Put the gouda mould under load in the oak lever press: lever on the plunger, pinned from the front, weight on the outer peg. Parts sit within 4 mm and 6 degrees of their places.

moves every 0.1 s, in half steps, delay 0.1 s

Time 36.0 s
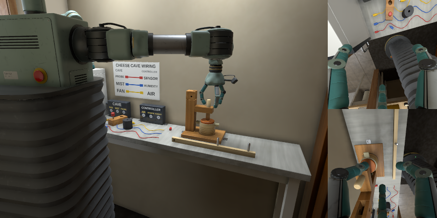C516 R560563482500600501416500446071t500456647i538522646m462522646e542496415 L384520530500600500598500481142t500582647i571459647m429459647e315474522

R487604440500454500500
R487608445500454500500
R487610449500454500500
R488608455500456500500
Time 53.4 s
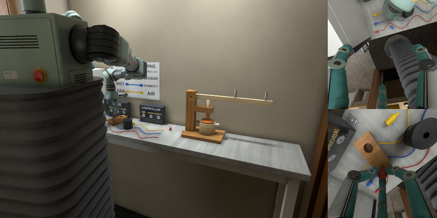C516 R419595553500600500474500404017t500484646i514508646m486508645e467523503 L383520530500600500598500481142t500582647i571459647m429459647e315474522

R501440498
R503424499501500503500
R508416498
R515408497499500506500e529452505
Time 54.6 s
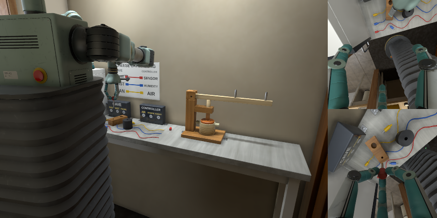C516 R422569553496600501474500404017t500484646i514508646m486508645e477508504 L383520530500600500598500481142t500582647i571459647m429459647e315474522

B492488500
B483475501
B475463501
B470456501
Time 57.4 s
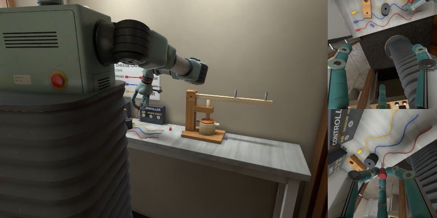C516 R468575518468593519474510404016t500484646i514508646m486508645e533523458 L410520503500600500598500481142t500582647i571459647m429459647e341474495

R594524440529506539500
R593522439529506539500
R592520441530508537500
R590516444530512537500
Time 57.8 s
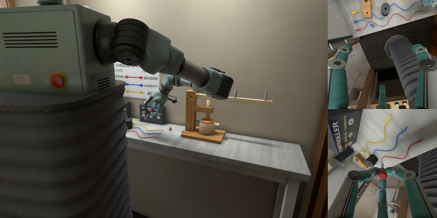C516 R484579508449578535467520407016t500484646i514508646m486508645e551532432 L410520503500600500598500481142t500582647i571459647m429459647e341474495

R586514451531516535500
R581510456532520533500
R575508463531524531500
R568506467530528528500
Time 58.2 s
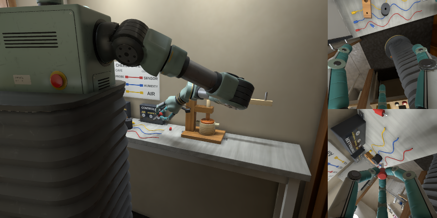C516 R498580500438559552454528415016t500484646i514508646m486508645e559535407 L410520503500600500598500481142t500582647i571459647m429459647e341474495

R558504473530532525500
R549504477527534522500
R539502478525536521500
R532500479524538518500
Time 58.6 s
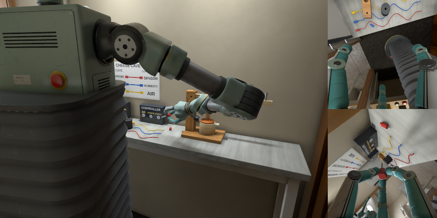C516 R508580496443539572436533431016t500484646i514508646m486508645e559537390 L410520503500600500598500481142t500582647i571459647m429459647e341474495

R528498479523540517500
R523494478522542514500
R520492479520544513500
R519488478521544512500
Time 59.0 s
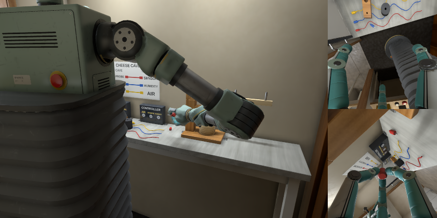C516 R514579494459524588419534452016t500484646i514508646m486508645e553546377 L410520503500600500598500481142t500582647i571459647m429459647e341474495

R517486477519546511500
R516482479519546508500
R515478481518546505500
R515476481516546504500
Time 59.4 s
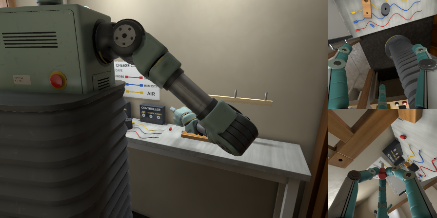C516 R517576491483512598408533479016t500484646i514508646m486508645e545553367 L410520503500600500598500481142t500582647i571459647m429459647e341474495

R516470484514548503500
R518466487512548502500
R520460493509548500500
R523456496507548499500
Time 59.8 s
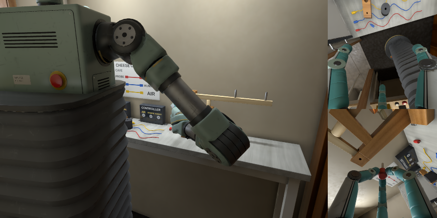C516 R521570488510504599406532508016t500484646i514508646m486508645e539558364 L410520503500600500598500481142t500582647i571459647m429459647e341474495

R522454501507546499500
R522454505504542500500
R520460509504534500500
R516470509502526501500
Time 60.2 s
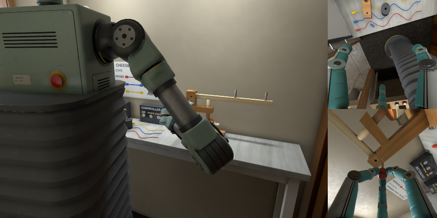C516 R526562489536501593411531534016t500484646i514508646m486508645e531566367 L410520503500600500598500481142t500582647i571459647m429459647e341474495

R509482505
hold
hold
R499500497
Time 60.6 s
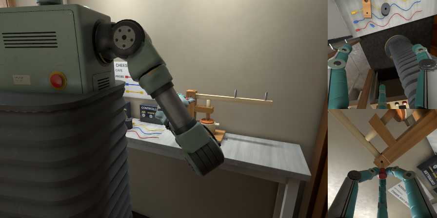C516 R528559490544500590414531541016t500484646i514508646m486508645e527570371 L410520504500600500598500481142t500582647i571459647m429459647e341474495

hold
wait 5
R502500508501502498500
R507500520t501515492i482487488m517491491
R509500525503504499500
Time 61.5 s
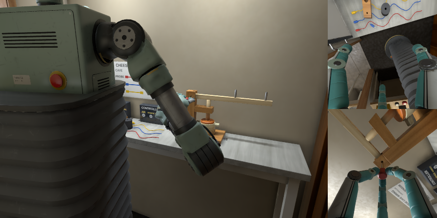C516 R528559490544500590415531542016t500484646i514508646m486508645e526570371 L410520503500600500598500481142t500582647i571459647m429459647e341474495

R512502525e507502529
R511500522
R512500520
R511500522
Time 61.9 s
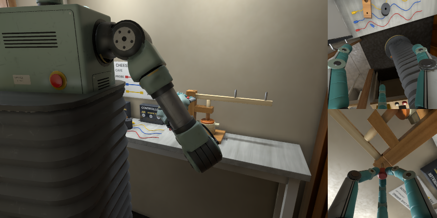C516 R531559495545499589415531543016t500484646i514508646m487508646e527571376 L410520504500600500598500481142t500582647i571459647m429459647e341474495

R510502524
R513502530
R514502533
R516502534
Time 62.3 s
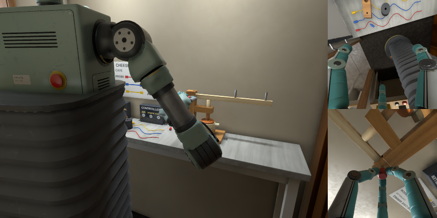C516 R533559500545499589415531543016t500484646i514508646m487508646e528571380 L410520503500600500598500481142t500582647i571459647m429459647e341474495

R515502531
hold
R504502509
hold
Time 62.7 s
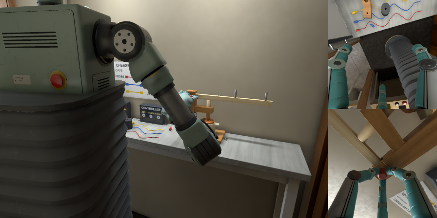C516 R535559505545499589415531543016t500484646i514508646m487508646e529571385 L410520504500600500598500481142t500582647i571459647m429459647e341474495

Rt501513493i484489490m513492492
Rt501511495i486491492m510494495
Rt501511495
Rt500506498i493495497m505497498
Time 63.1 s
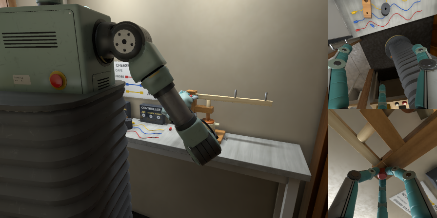C516 R535559505545499589415531543016t500484646i514508646m486508646e529571386 L410520503500600500598500481142t500582647i571459647m429459647e341474495

R500500500t500501500i500499500m501500500
Rt500499500i501500500m499501500
Rt500498500i502501500m498501500
Rt500497499i503502499m497502499
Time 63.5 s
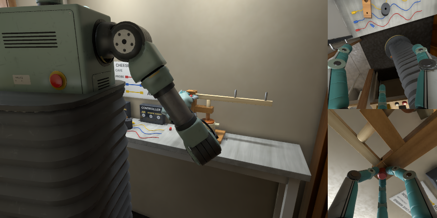C516 R535559505545499589415531543020t500482647i516509646m485509646e529571386 L410520503500600500598500481142t500582647i571459647m429459647e341474495

Rt500492500i507504500m493504500
R495500488498498499500t500483500i514508500m486508500
R486500467498496499500t500477500i520511501m480511501
R476504453497494501500t500481500i517510501m483510501
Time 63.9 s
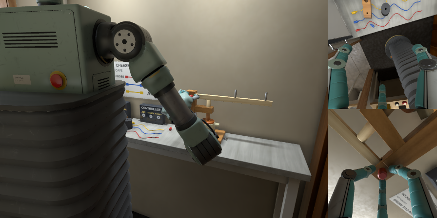C516 R535559504545499589415531543042t500470647i524514646m476514646e529571386 L410520504500600500598500481142t500582647i571459647m429459647e341474495

R467512448494492503500
R455526462488486505500i505503500
R440548481479480505500
R429562505474472506500
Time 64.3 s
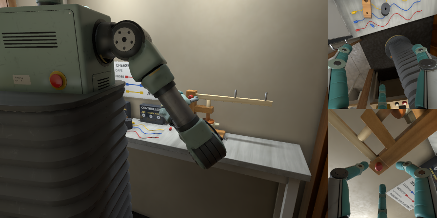C516 R529561497539505592412531536072t500455647i538522647m462522647e530569378 L410520503500600500598500481142t500582647i571459647m429459647e341474495

R425568525469468506500m499500500
R426564539467468507500
R426558548465468506500
R427550554463468505500
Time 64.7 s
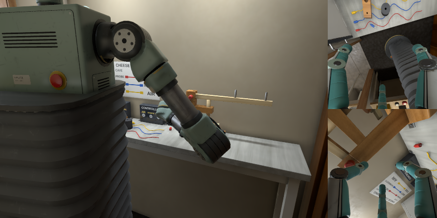C516 R516573502522522595406532514073t500455647i539522647m461522647e534567382 L410520504500600500598500481142t500582647i571459647m429459647e341474495

R426542556463468505500
R426538556462468502500
R426534556462468502500
R424530556461470501500
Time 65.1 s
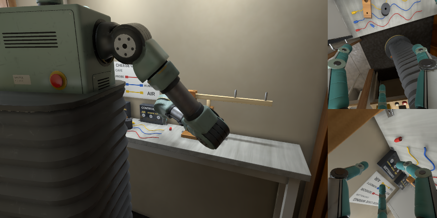C516 R503581512505543590405531490073t500455647i539522647m461522647e538564397 L410520503500600500598500481142t500582647i571459647m429459647e341474495

R422526555459472500500
R417522552458474498500
R414520549456476497500
R412518548457476495500
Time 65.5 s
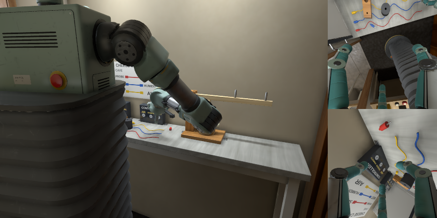C516 R489586521491563577409526469073t500455647i539522647m461522647e537559417 L410520504500600500598500481142t500582647i571459647m429459647e341474495

R409514546456478492500
R405512544457480490500
R403510540457482488500
R400510537458484486500
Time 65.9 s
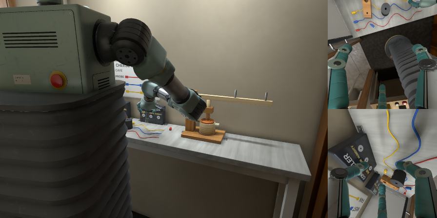C516 R474589529486580558415520452073t500455647i539522647m461522647e528555439 L410520504500600500598500481142t500582647i571459647m429459647e341474495

R395508534456484485500
R393508528459486484500
R398508524461490483500
R412508516468492483500
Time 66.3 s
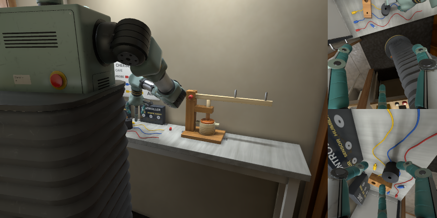C516 R456591535489593534421513440073t500455647i539522647m461522647e510547459 L410520504500600500598500481142t500582647i571459647m429459647e341474495

R432506508475494487500
R453504502485496490500
hold
hold
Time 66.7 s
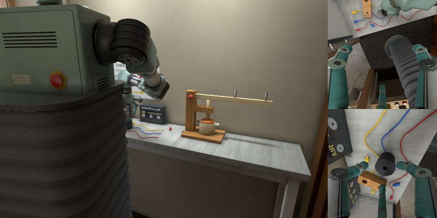C516 R445593536496598520424510436073t500455647i539522647m461522647e493540469 L409520504500600500598500481142t500582647i571459647m429459647e341474495

hold
hold
hold
R501516498
R501532498
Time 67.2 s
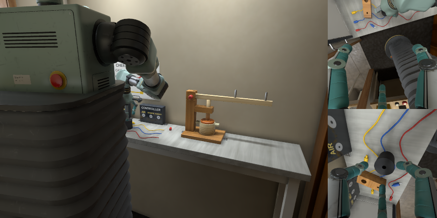C516 R445593536496598520424510436073t500455647i539522647m461522647e491540470 L410520504500600500598500481142t500582647i571459647m429459647e341474495

R499548497
R501550498502500501500
R502546496
R502538496
